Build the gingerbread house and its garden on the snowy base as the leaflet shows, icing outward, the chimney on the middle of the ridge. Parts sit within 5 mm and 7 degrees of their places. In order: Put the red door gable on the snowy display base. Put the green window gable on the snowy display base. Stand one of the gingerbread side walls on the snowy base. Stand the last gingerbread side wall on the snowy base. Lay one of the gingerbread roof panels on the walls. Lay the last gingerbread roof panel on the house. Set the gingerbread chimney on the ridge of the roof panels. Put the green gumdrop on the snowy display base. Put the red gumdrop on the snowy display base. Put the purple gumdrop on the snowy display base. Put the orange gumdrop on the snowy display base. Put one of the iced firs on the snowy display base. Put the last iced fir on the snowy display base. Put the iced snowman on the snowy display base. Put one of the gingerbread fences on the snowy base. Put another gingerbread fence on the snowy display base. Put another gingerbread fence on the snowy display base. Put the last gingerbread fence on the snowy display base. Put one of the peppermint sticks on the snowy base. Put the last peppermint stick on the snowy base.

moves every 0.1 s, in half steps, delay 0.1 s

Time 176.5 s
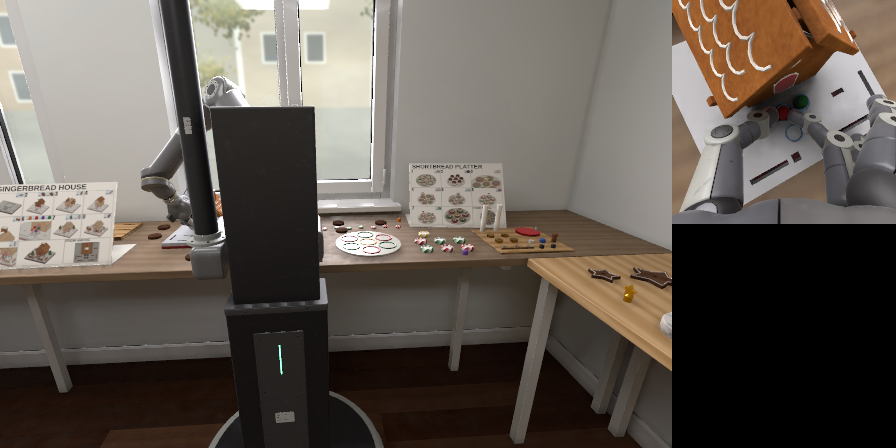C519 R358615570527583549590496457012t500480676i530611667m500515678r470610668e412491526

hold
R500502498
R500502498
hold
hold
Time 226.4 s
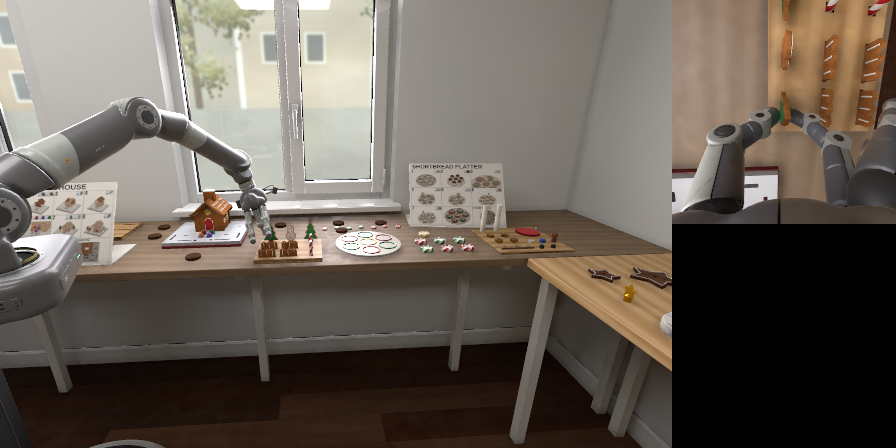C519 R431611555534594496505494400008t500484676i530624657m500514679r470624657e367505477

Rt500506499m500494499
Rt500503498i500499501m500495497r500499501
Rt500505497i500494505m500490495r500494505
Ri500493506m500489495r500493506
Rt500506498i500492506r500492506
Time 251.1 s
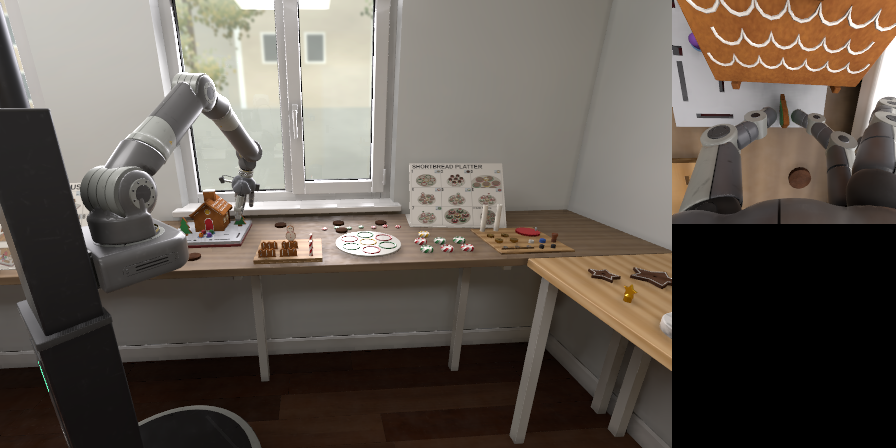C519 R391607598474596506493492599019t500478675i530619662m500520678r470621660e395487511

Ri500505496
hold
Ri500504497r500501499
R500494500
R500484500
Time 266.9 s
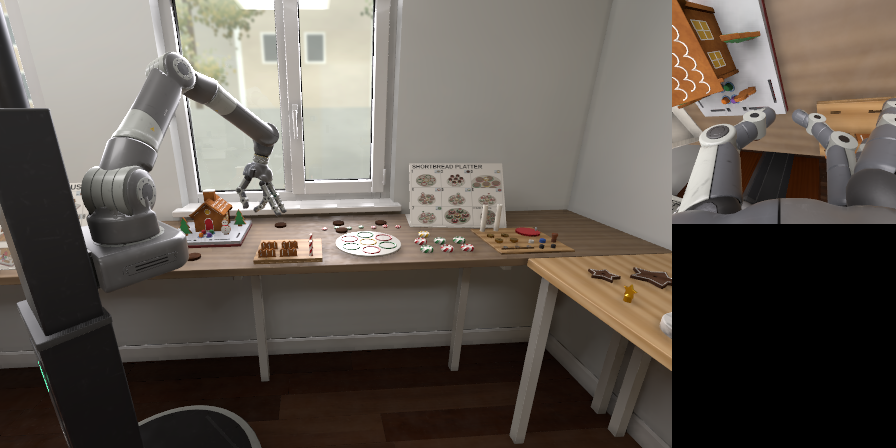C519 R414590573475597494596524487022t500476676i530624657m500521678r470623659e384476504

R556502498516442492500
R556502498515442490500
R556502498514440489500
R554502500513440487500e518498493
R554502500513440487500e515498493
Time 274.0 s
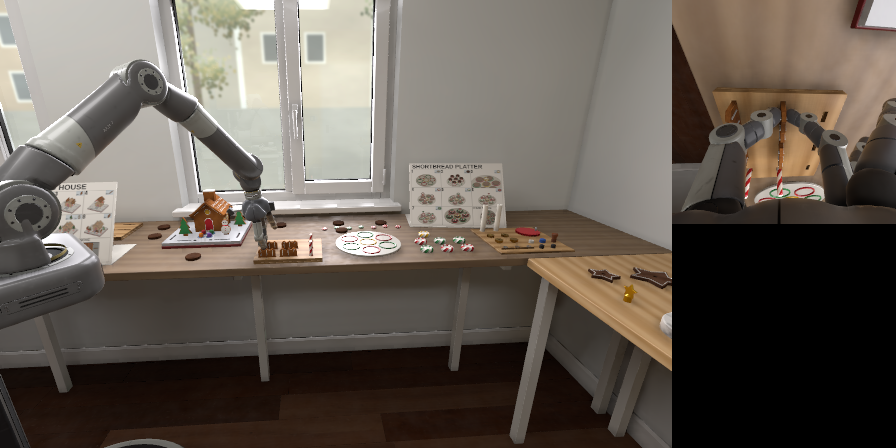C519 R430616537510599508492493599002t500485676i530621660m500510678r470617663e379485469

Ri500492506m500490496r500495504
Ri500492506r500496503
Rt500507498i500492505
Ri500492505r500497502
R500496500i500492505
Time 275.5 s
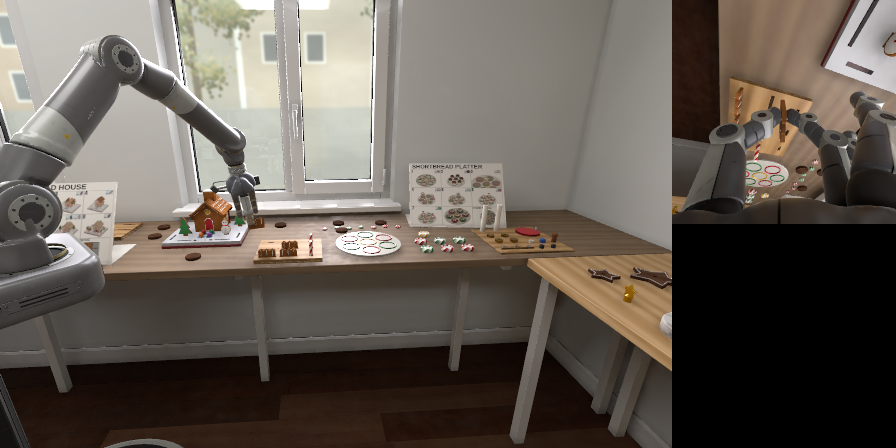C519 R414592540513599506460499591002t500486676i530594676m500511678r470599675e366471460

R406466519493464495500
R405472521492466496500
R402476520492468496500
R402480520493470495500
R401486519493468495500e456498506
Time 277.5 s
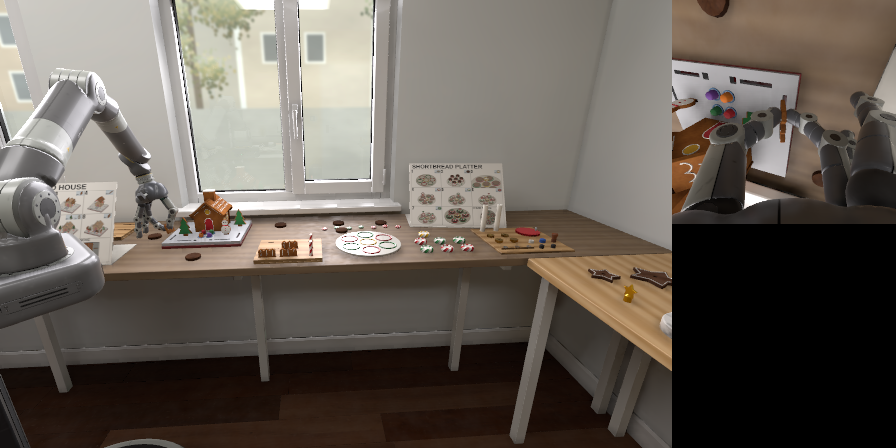C519 R329607560524597500404524489002t500486676i530595676m500511678r470597676e334489479

hold
hold
hold
R503500497501500502500
R506502495503498503500
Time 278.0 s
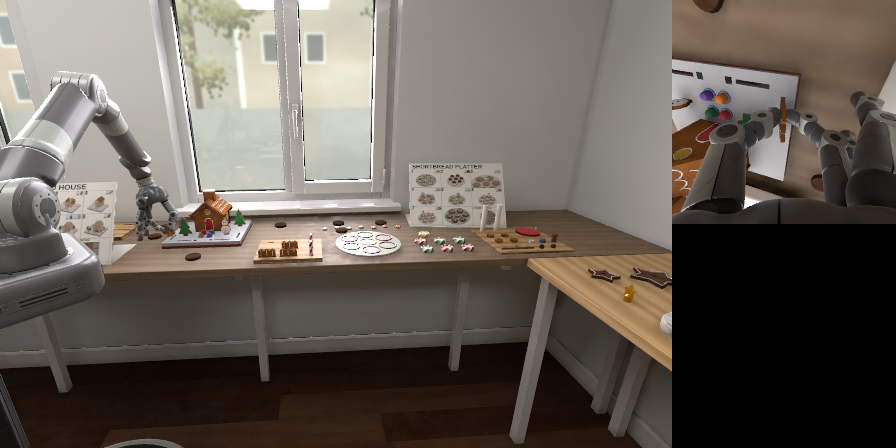C519 R329609560524597501404524489002t500486676i530595676m500511678r470597676e334489479

R508504494503500503500
R505506496
hold
R500504500
R501504502501500502500
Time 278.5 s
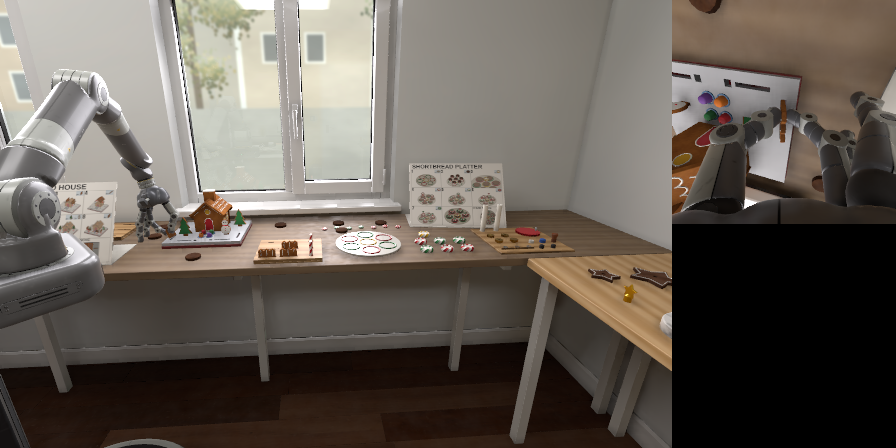C519 R330611559523597502403523489002t500486676i530595676m500511678r470597676e335488479

R503504503501500507500
R504502505499500511500
R505502506498500510500
R504502505501500507500
R500504500506502508500
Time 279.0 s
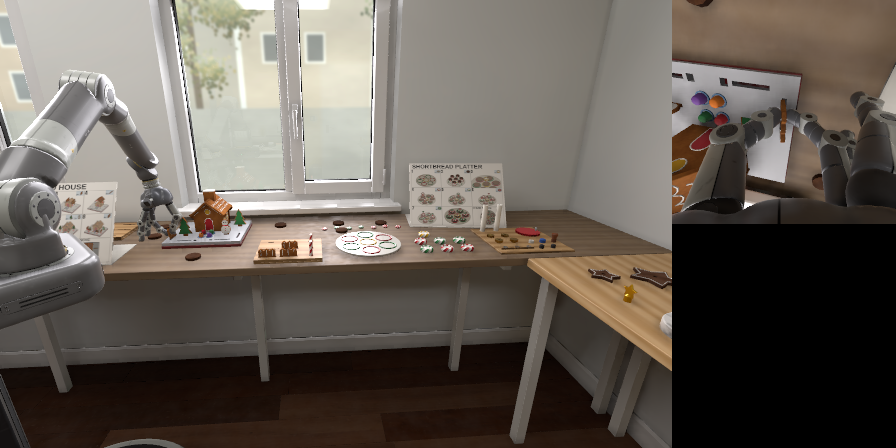C519 R330611561516599501402516489002t500486676i530595676m500511678r470597676e339489479

R503504497509502508500
R506504498508500512500
R506504498506500516500
R507504496506502519500
R510506497507500520500
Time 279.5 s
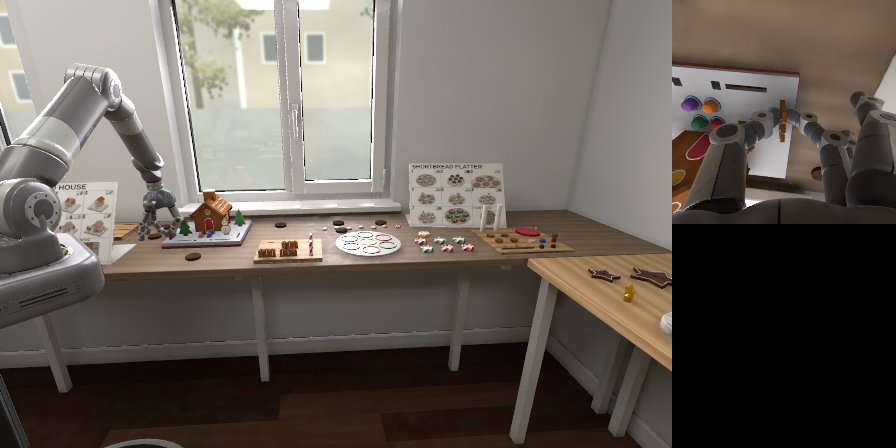C519 R331613560503600508400504491002t500486676i530594676m500511678r470597676e348485477

R510508497505500522500
R509506498506500519500
R504506499503500510500
hold
hold
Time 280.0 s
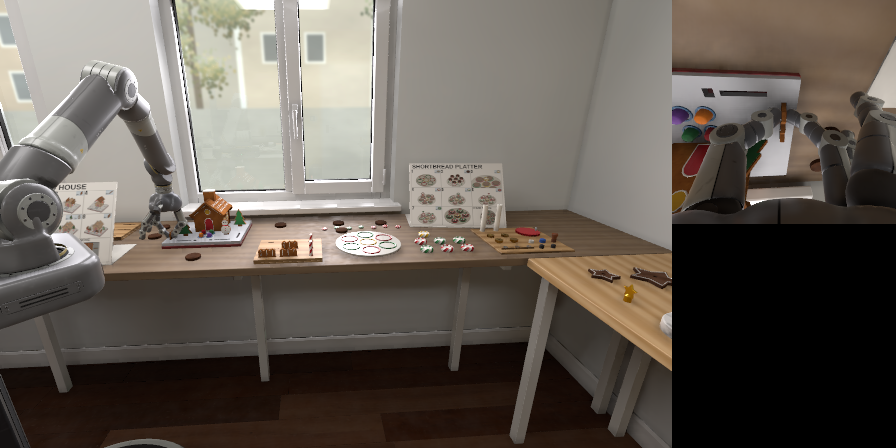C519 R332614560491599512401492491002t500486676i530595676m500511678r470597676e357485476

R500502500
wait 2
Rt500504499m500494498
Rt500501500m500499500
Rt500499500m500501500
Rt500497500m500502500
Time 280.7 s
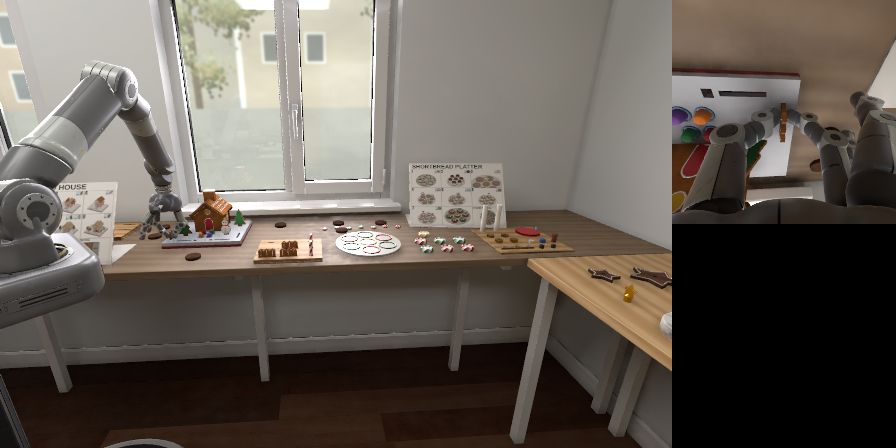C519 R332614560491599512401492491003t500486676i530594676m500512679r470597676e357485476

Rt500495500m500503499
Rt500493500i500506497m500506499r500505497
Rt500489500i500517491m500507499r500515491
Rt500490500i500520489r500520487
Rt500491500i500519488r500516489
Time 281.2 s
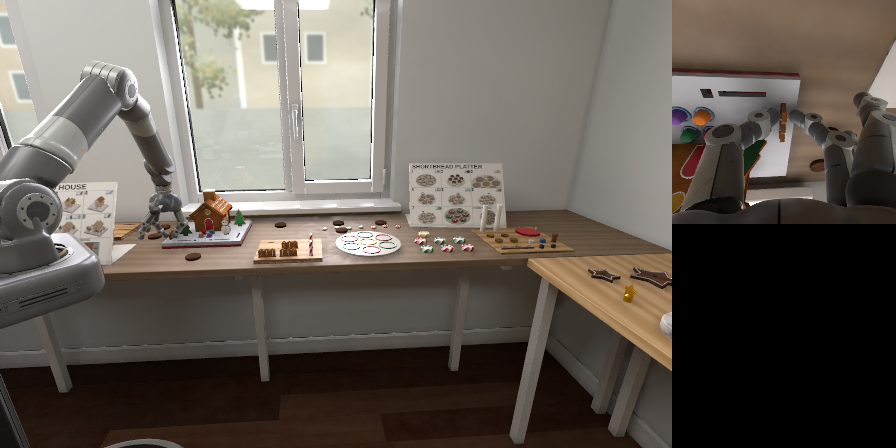C519 R332615560491599512401492491017t500479675i530606671m500519678r470607670e357485476

Ri500513490m500501500r500512490
Ri500508493r500508493
Rt500497501i500505495
Rr500503498
Rt500498501r500502499
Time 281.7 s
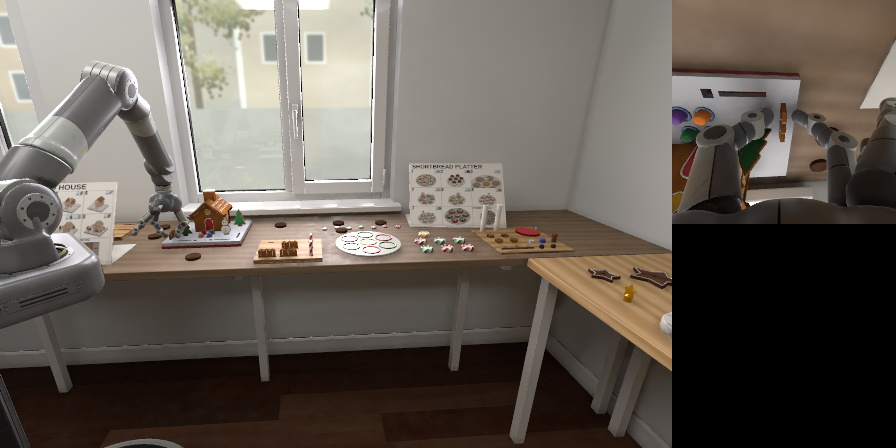C519 R332615560491599512401492491024t500474675i530623658m500521678r470623658e357485476

Rt500499501i500501499
R502496499
R502488499t500500501
R503476500498502501500t500503500
R512460498498506501500
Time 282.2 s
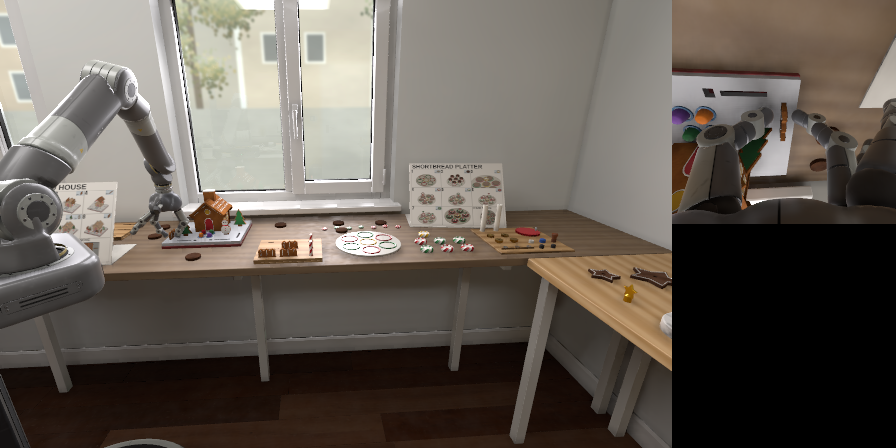C519 R333613559491599512401492491024t500474676i530624657m500521678r470625657e357484475

R527448495498514501500t500502500m500501500
R549444490497524505500
R568448487495532507500
R585454486494536505500
R594460483494536505500e524480472
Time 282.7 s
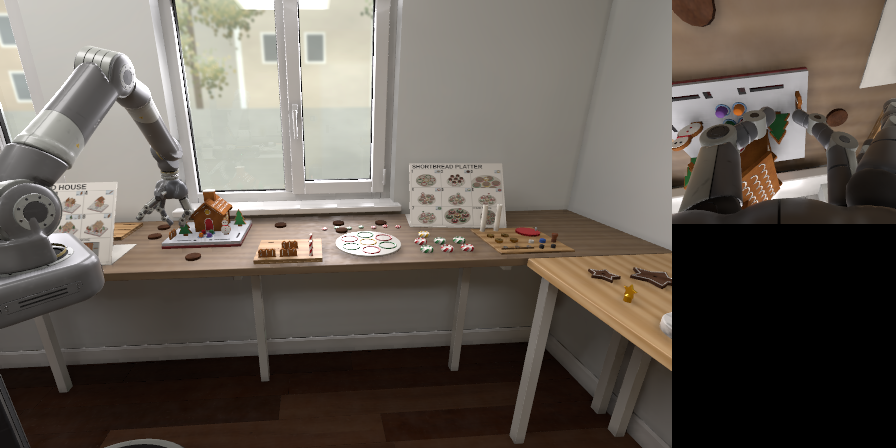C519 R345599557490599511402488513022t500476676i530624657m500522678r470625657e362476466

R598468482494536508500
R601476483494534505500
R604480483494532505500
R604484483494530505500
R604488483494530505500
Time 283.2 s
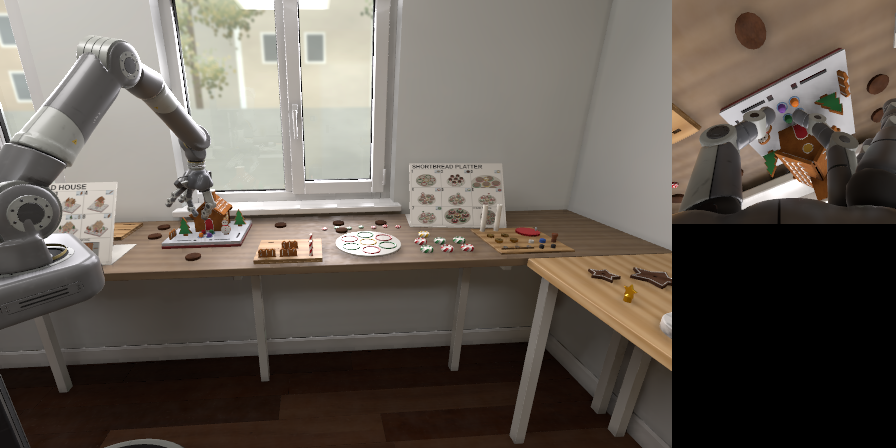C519 R370592553488599510411485542022t500476676i530624657m500522678r470625657e369473461

R604492483495530504500
R604494483494530502500
R604494483493530504500
R605498482494530505500
R605502482495528504500
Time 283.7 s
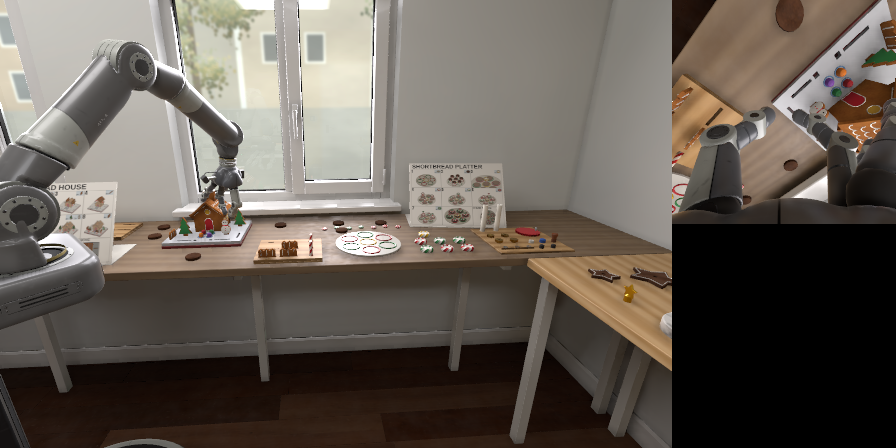C519 R399589548486599508428484567022t500476676i530624657m500522678r470625657e380476459

R604504483495530504500
R602508484494532502500
R605514484493532504500
R602518484494532505500
R604524483494534502500
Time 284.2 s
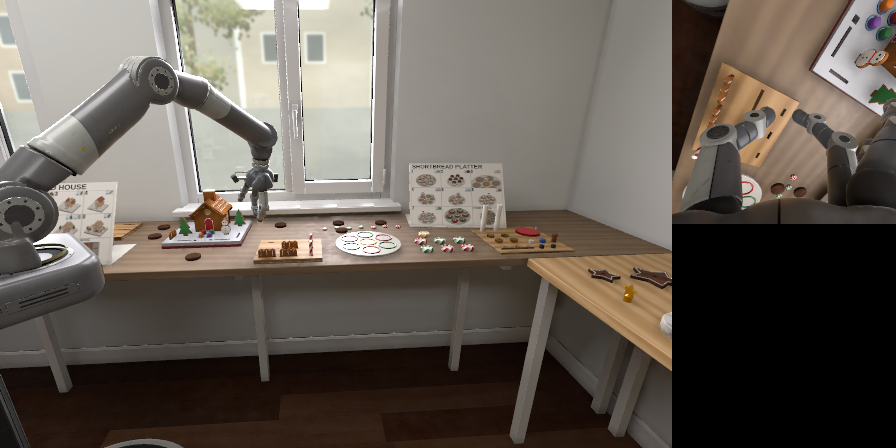C519 R432591543484598507454486588022t500476676i530624657m500522678r470625657e394488462

R599530484493536504500
R589538487493538504500
R579546488494536502500
R556550492494528502500
R535548494496518501500
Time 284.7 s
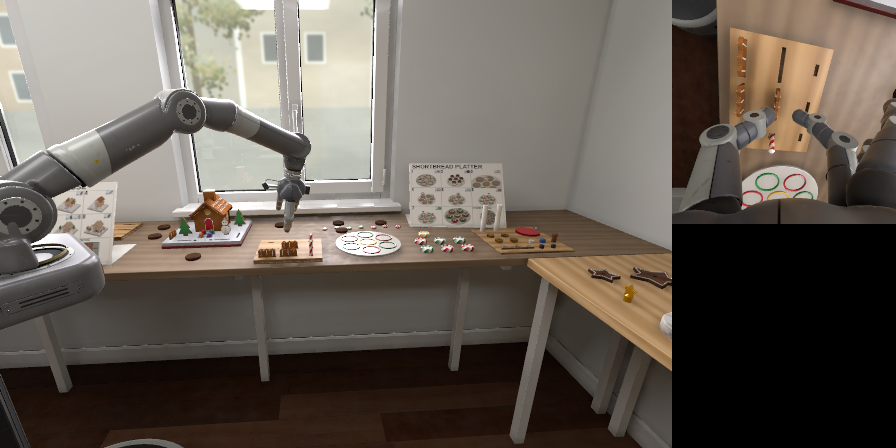C519 R455600540482598506485491598022t500476676i530624657m500522678r470625657e404503465

R516538497500510500500
R506522498
hold
hold
R498500501
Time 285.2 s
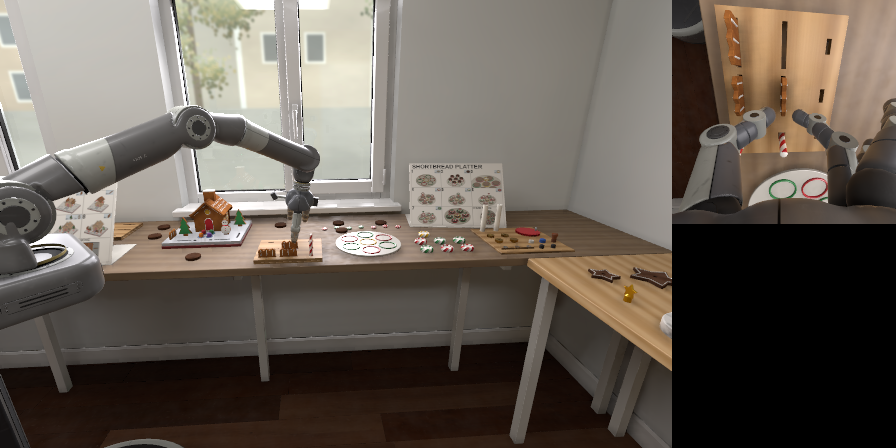C519 R460609539482598506494493600022t500476676i530624657m500522678r470625657e408510466

hold
hold
R500506500t500502500m500498500
R500514500t500503499i500499502m500496499r500499501
R501526502t500501500i500501500m500499500r500500499
R501532502
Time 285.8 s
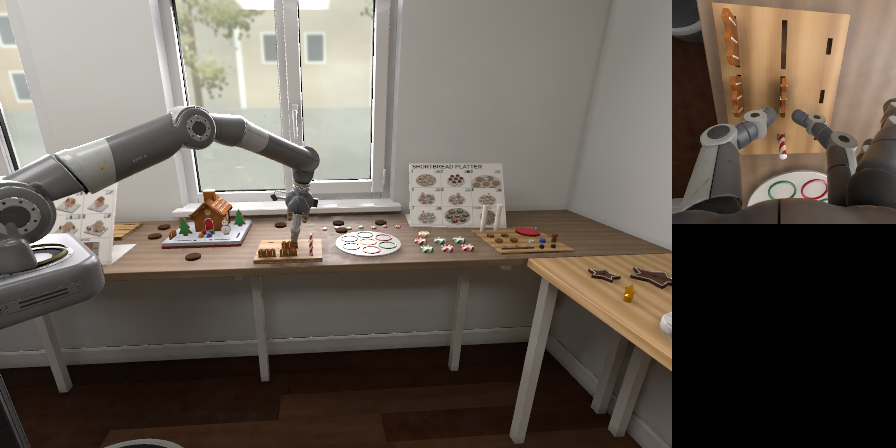C519 R459611539482598506494493600019t500478676i530625657m500519678r470625657e408512466

R500528500r500501499
R500516500r500505496
R500508500r500505496
Rr500502498
hold
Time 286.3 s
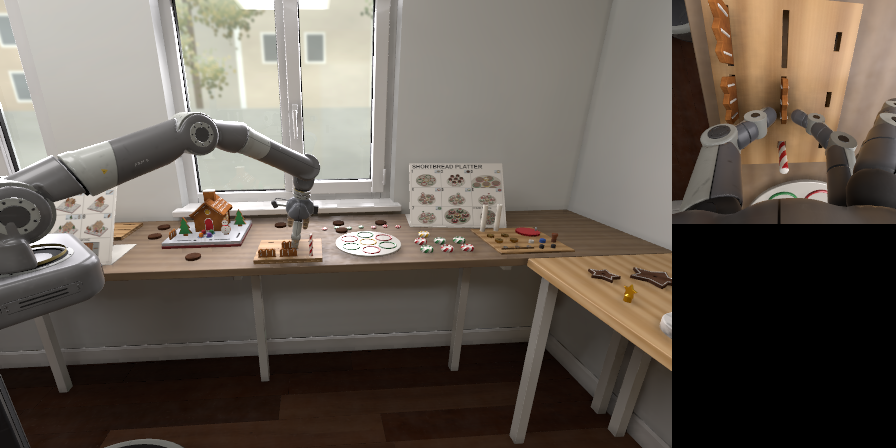C519 R460616539482598506494493600019t500477676i530625657m500520678r470625657e409514467

Rt500504500m500496500
Rt500505500
Rt500505500m500495500
Rt500505500m500495500
Rt500505500m500495500
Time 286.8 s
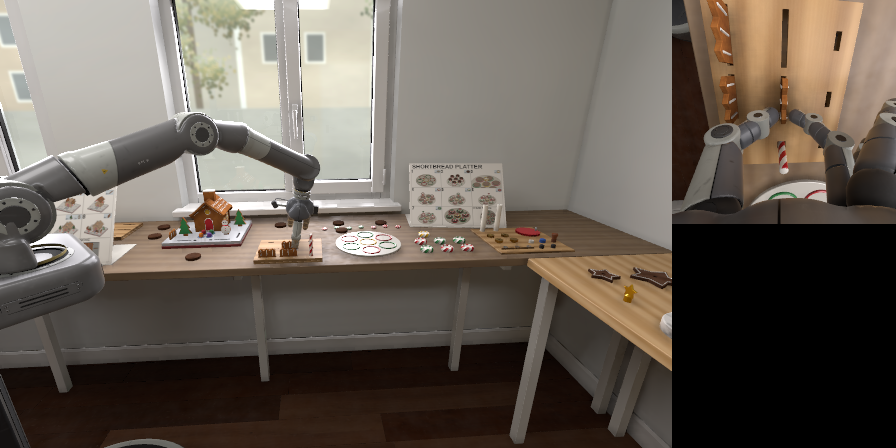C519 R460616539482598506494493600010t500482676i530624657m500516678r470622659e409514467

Rt500505500m500495500
Rt500505500m500495500
Rt500502499i500499500m500496498r500502498
Rt500504497i500497503m500492496r500499501
Rt500505497i500493506m500491495r500494505
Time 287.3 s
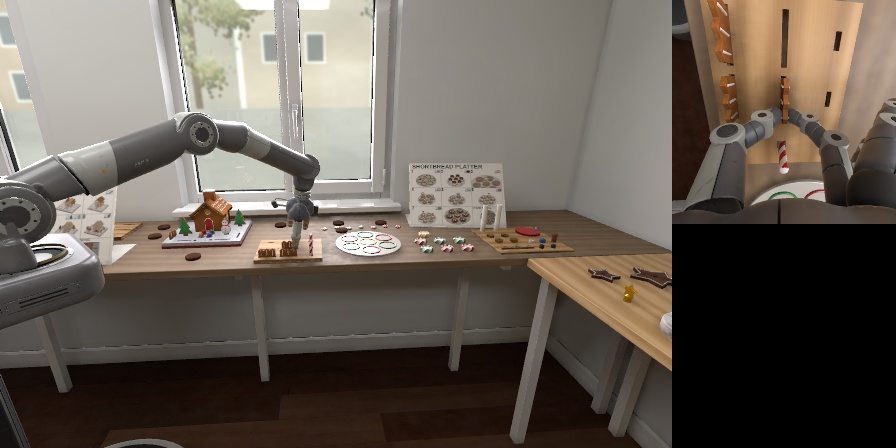C519 R460616539482598506494493600004t500486677i530624658m500512679r470622659e409514467

Rt500506497i500492506m500491496r500492507
Rt500506498i500491507m500492497r500491507
Ri500492506r500493505
Ri500492505r500495503
Ri500496502
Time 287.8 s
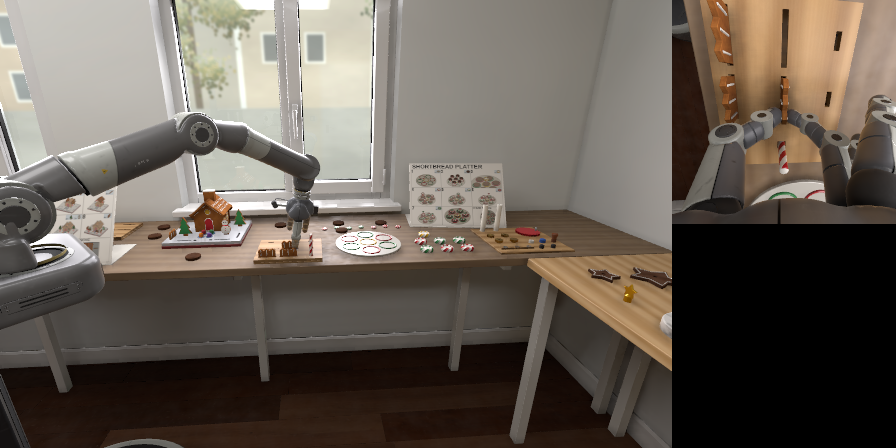C519 R460616539482598506494493600002t500486676i530612667m500511678r470611668e409514467

R500498500i500498501r500501500
R500492500i500495503
R498482501i500493504
R497468500498502501500i500495503r500499500
R496454501497506500500i500497501m500491497r500497502
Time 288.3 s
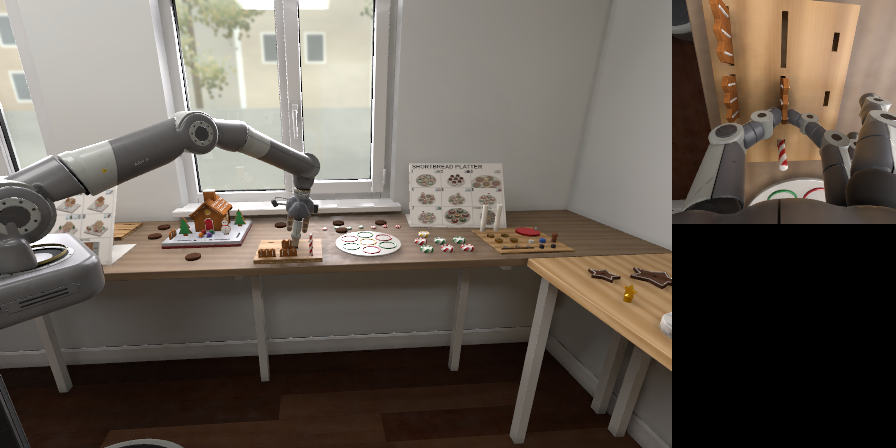C519 R459613539482598506494493600002t500486676i530602673m500511678r470607670e408512467

R491448505497514500500i500498501r500496502
R481450508495522504500i500498501r500496502
R471456512493532504500i500497501
R460464518491540505500r500497502
R445466525491548505500i500498501r500496502e459472519
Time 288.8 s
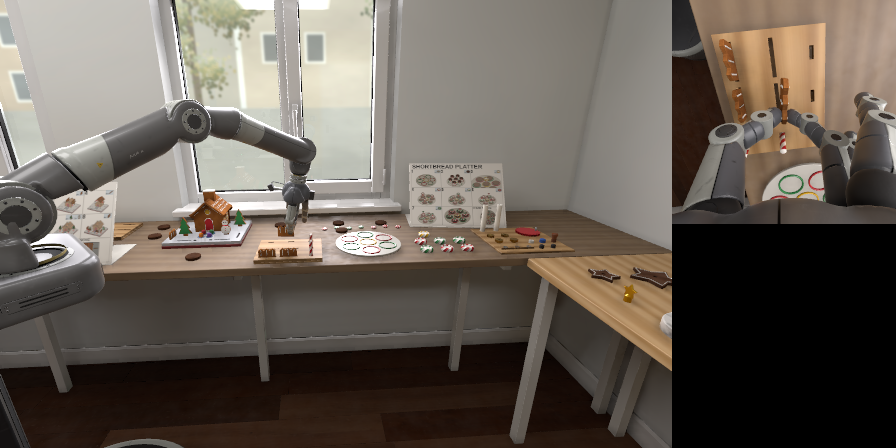C519 R454600541482598506516497599002t500486676i530598675m500511678r470602673e402504468

R435472529488552505500i500497501r500497501
R422476535487556506500
R415484538487558506500r500498500
R413490540487556506500r500497501
R410500540487556506500
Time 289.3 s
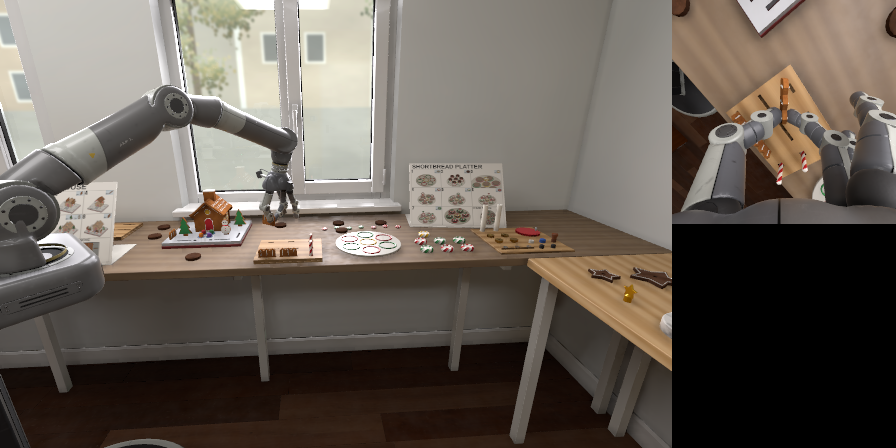C519 R436594550480598505559508580002t500486676i530594676m500511678r470598675e391498472

R412508541487556506500
R415514538487556506500
R422520535488554505500
R431526533488550505500
R442532528490542503500
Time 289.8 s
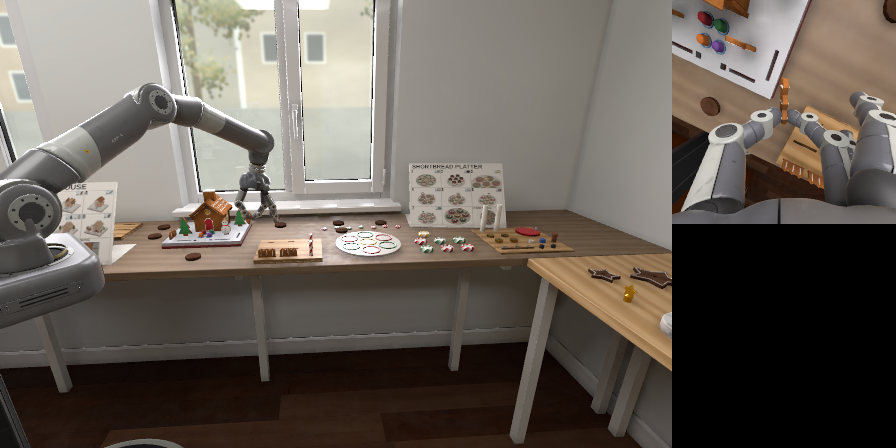C519 R410598561477597504593521531002t500486676i530594676m500511678r470595676e375499480

R454534523491536502500
R468536514494528502500
R479536510497518503500
R491530502
R497518500500502500500
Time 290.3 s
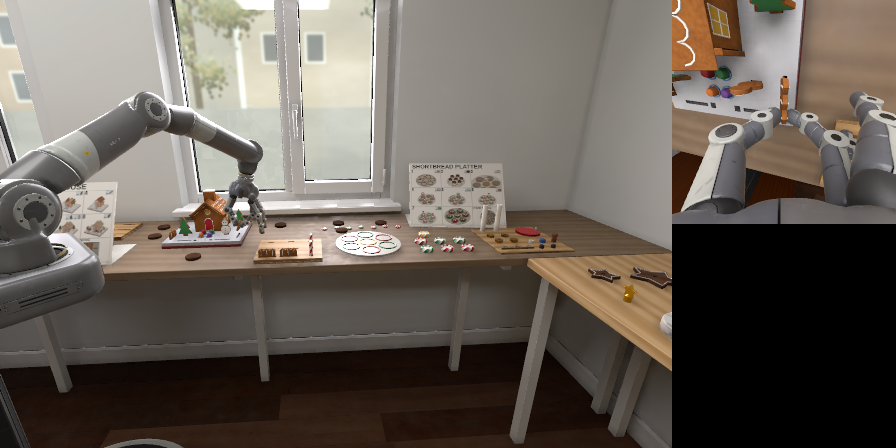C519 R400608566476597503597524504002t500486676i530594676m500511678r470595676e371504484

R500508500
hold
hold
hold
hold
R498500494502500496500
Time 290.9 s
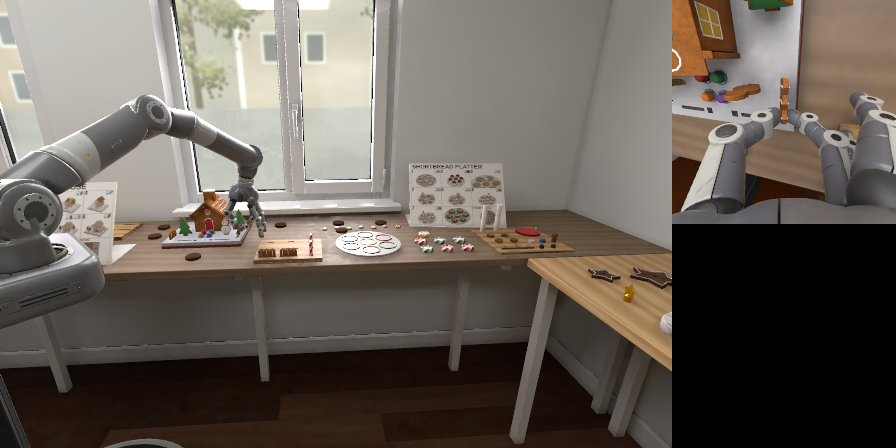C519 R400609566476597504597524503002t500486676i530594676m500511678r470595676e371504485

R497500490504500492500
R495500491505498493500
R499504496
R502508499
R501506502
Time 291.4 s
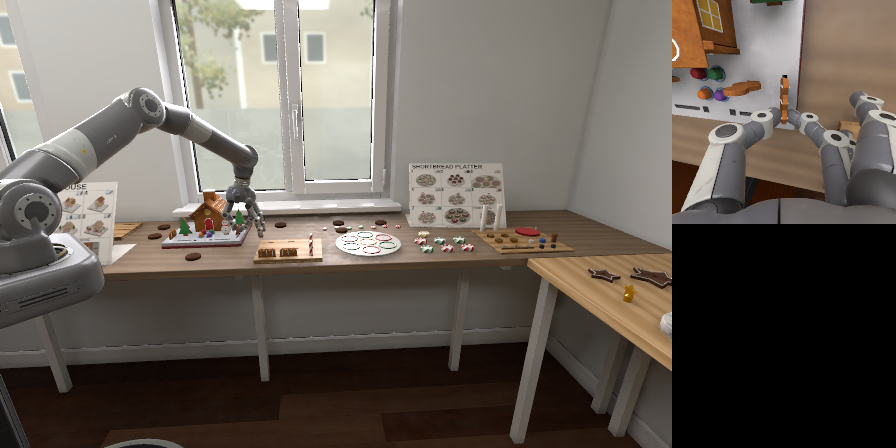C519 R400610564480598506598520505002t500486676i530594676m500511678r470595676e368500483

R500502503500500494500
R498502504501500492500
R495500504502500490500
R495500504501498489500
R494502502502498493500
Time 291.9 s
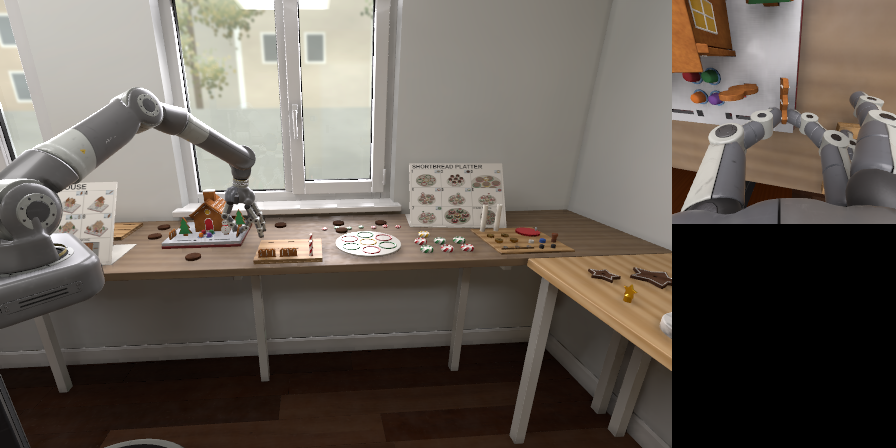C519 R399611565485599507599515505002t500486676i530594676m500511678r470595676e365500484

R497506500507500496500
R497508497510500494500
R496506495508500488500
R493502495509500482500
R493504495510498481500
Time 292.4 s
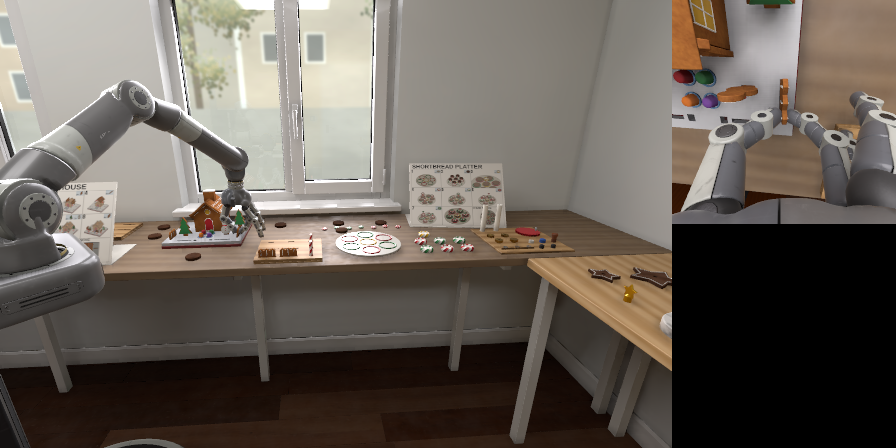C519 R398612565494599513600505506002t500486676i530594676m500511678r470595676e358493481

R493506495510498481500
R492506496507500481500
R493506498505500485500
R496506498502500493500
R502504499
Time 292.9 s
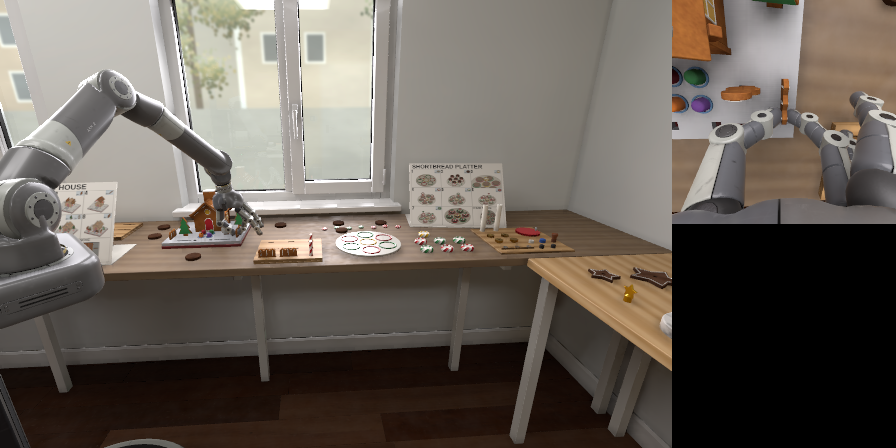C519 R397614564509597520599489507002t500486676i530594676m500511678r470595676e350490480

hold
hold
Rr500499500
Rt500503499m500496498
Rt500499500m500501500r500501500
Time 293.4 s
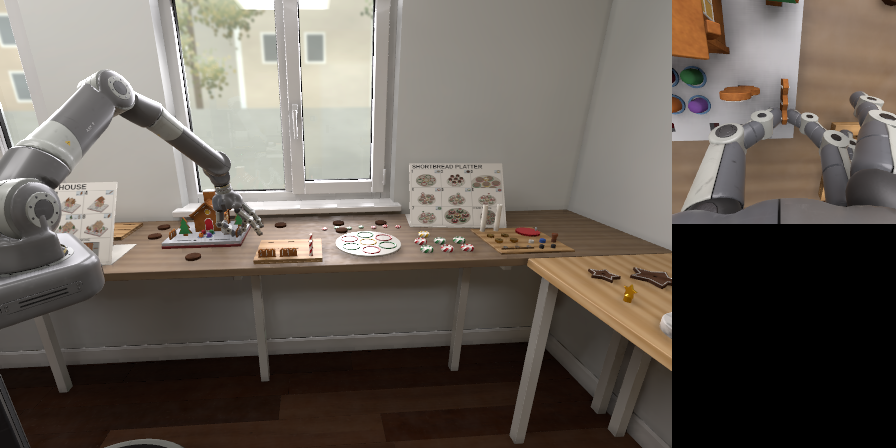C519 R397614564510597520599489507002t500486676i530594676m500511678r470595676e350490480

Rt500498500m500502500r500501500
Rt500497500m500502500
R500500500t500496500m500503500
Rt500493500i500510495m500507500r500509495
Ri500520489r500517491
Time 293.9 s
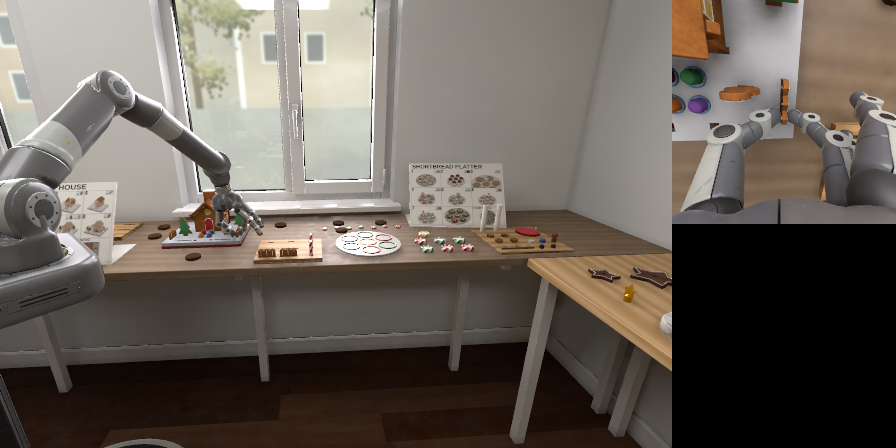C519 R397614564510597520599489507010t500482676i530594676m500515678r470596676e350490480

Rt500495500i500520488r500517490
Ri500518488r500516489
Rt500497501i500512491r500513490
Ri500507494
Ri500503497r500505496
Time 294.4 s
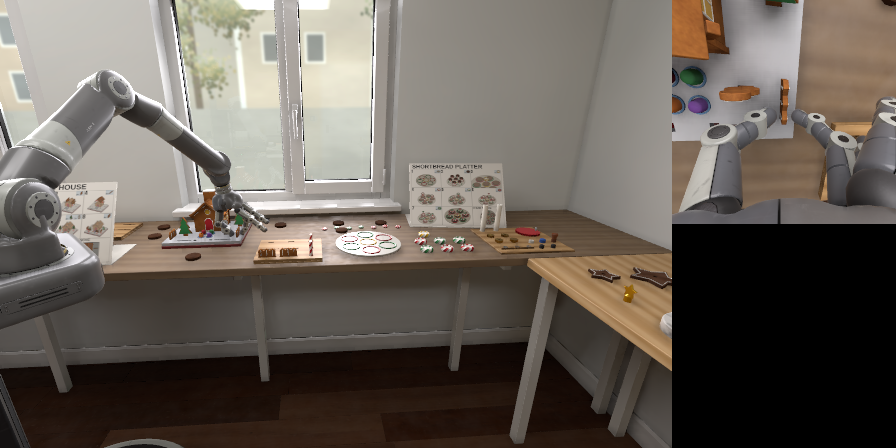C519 R397614564510597520599489507020t500478676i530622660m500520678r470619662e350490480

Ri500505496
Ri500503497r500501499
Ri500503497
R500494500
R500486500r500502498
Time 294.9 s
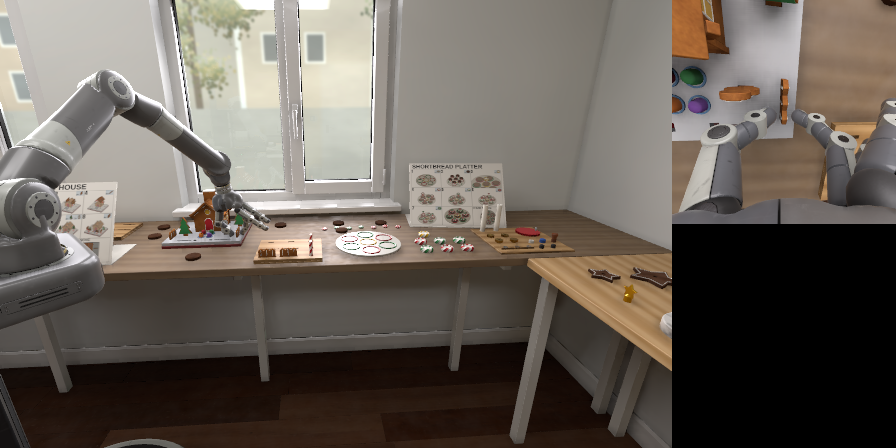C519 R397614564509598520599489507020t500477676i530624658m500521678r470623659e350490480

R503472497500504500500r500503497
R506460495500508503500t500500499
R511458488498516507500m500501500
R520462480496526511500r500504496
R531468471496536514500
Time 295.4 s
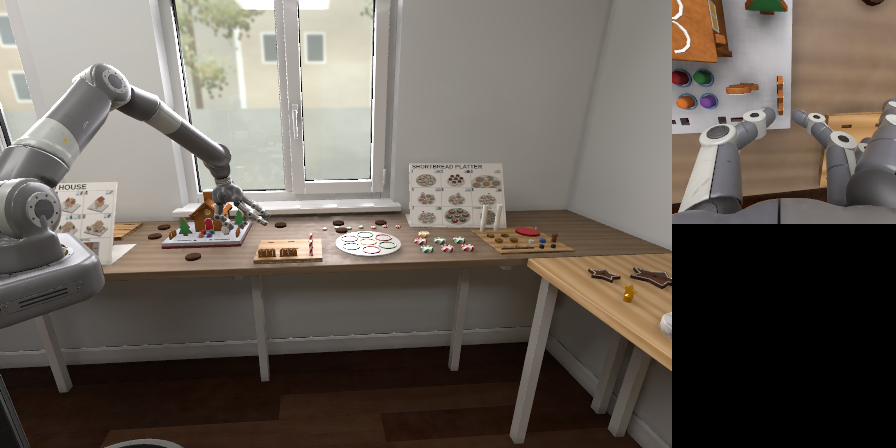C519 R399605562508598518600492497021t500476676i530624657m500521678r470622659e350485477

R541472462493544516500
R554476452490552519500
R561480445490556519500
R568486437487560519500
R572490431486562517500e534514506
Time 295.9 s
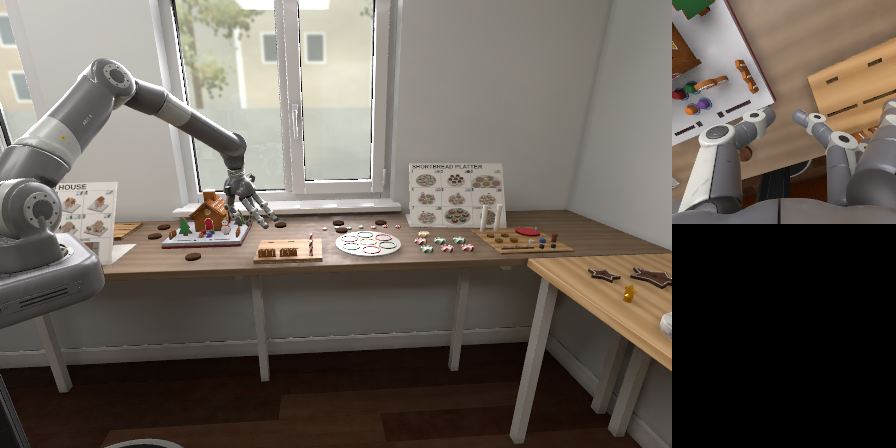C519 R412598549498600510587506451022t500476675i530624657m500521678r470622659e358485476

R574496429485560516500e538520507
R572500431483560517500e545526509
R569504433480560514500e547530510
R563512438481556511500e546534511
R555518448482548510500
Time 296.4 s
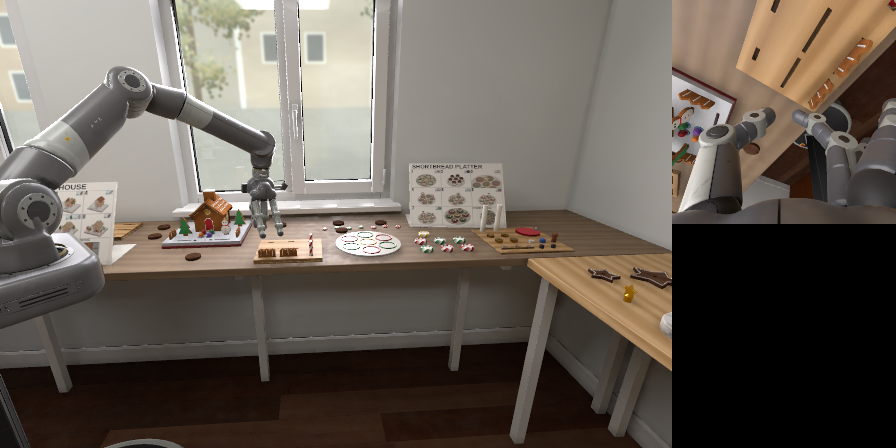C519 R432598530486599498543505410022t500476675i530624657m500521678r470622659e369492478

R547522457484542509500
R535528467485534504500
R523534478490524503500
R511534488494516502500
R506528495
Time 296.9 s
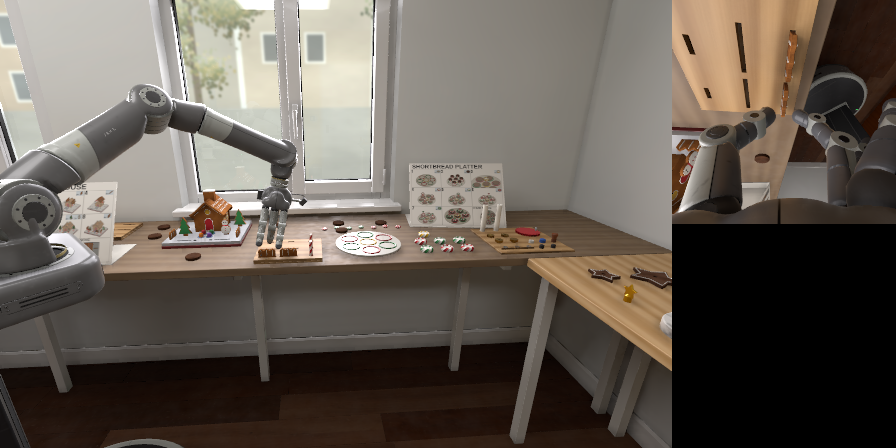C519 R441604521478597492512494401022t500476675i530624657m500521678r470622659e377500480

R503516497
R499506498
hold
hold
R500500500m500499500r500503498
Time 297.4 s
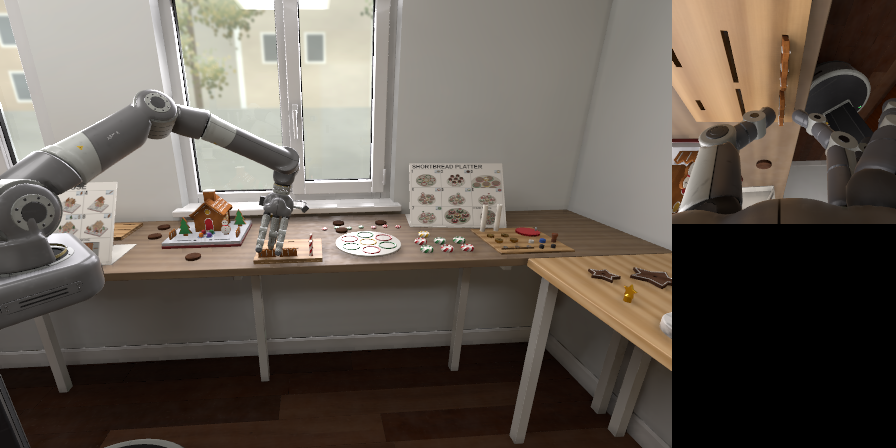C519 R442609520478597492509493401022t500476675i530624657m500521678r470622659e378502481

R500506500t500501500m500496499r500502498
R500514500t500504499i500495504m500492497r500499501
R500524500t500501500i500501500m500498499r500501499
R500528500m500502501
R500524500500498500500
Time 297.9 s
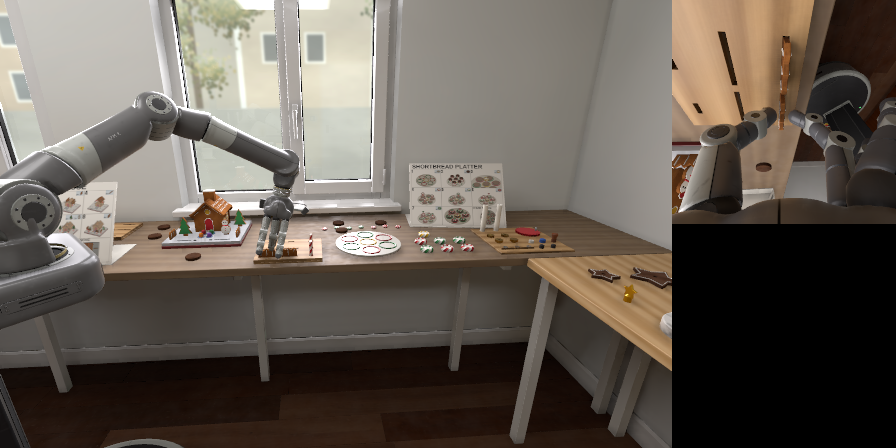C519 R442613520478597491509493401015t500478675i530623658m500517677r470623658e379505482

R500518500t500500501r500503497
hold
Rm500501500
hold
Rt500505500m500495500r500503497
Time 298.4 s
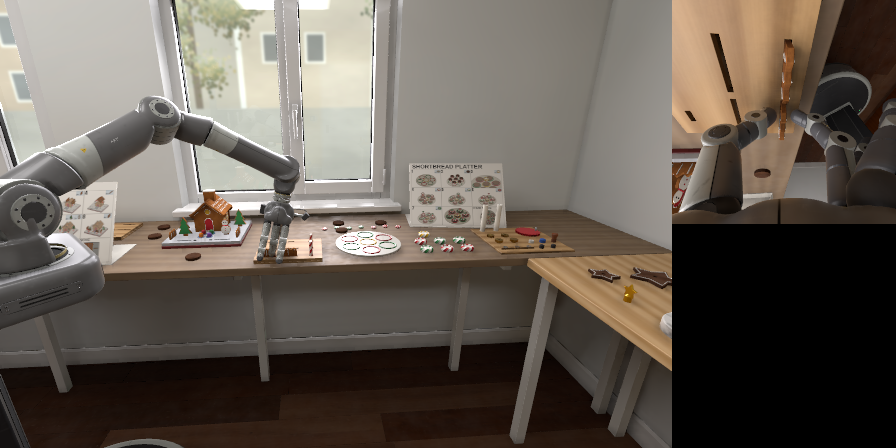C519 R442616520478597491510493401019t500478676i530624657m500520678r470622660e379506483

Rm500495500
Rt500506500m500495500
Rt500505500m500495500
Rt500505500m500495500
Rt500505500m500495500
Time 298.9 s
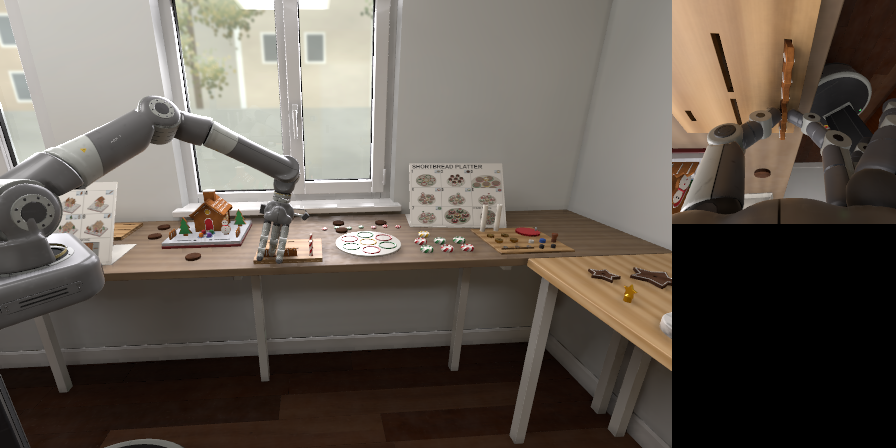C519 R442616520478597491510493401006t500484676i530624657m500513678r470621660e379506483

Rt500502499m500497499
Rt500504498i500496503m500493497r500501499
Rt500505497i500493506m500490495r500496503
Ri500492506m500491496r500493506
Rt500507497i500492506m500491496r500493505
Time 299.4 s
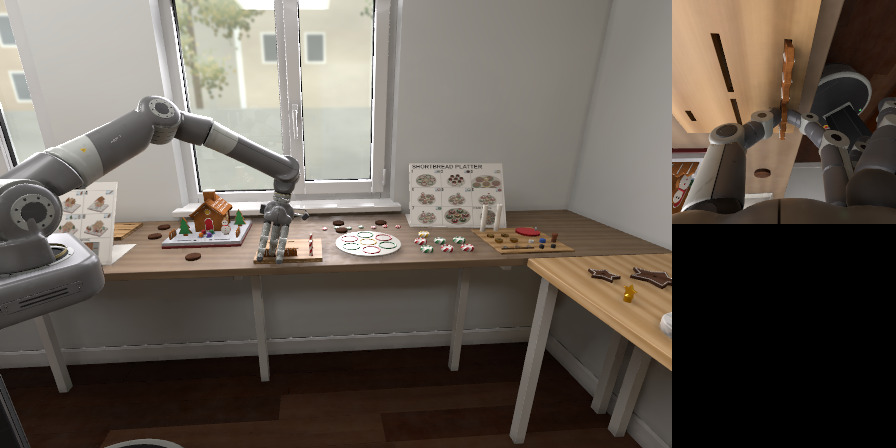C519 R442616520478597491510493401002t500486676i530620661m500511678r470616664e379506483

Ri500492506r500495504
Ri500492505r500496503
Rt500506498i500492505r500494504
Ri500492505r500497502
R500496500i500492505
